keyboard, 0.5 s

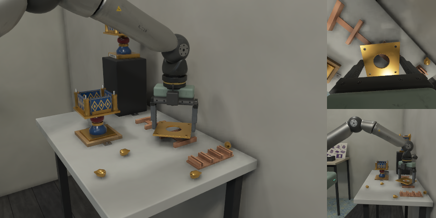R 33 314 768, 0 100 0, 99 0 -16, 104. Base. Camera 357, 0 32 95, 100 -1 0

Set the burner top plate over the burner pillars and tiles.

> a43 r91 s16 e15 x10
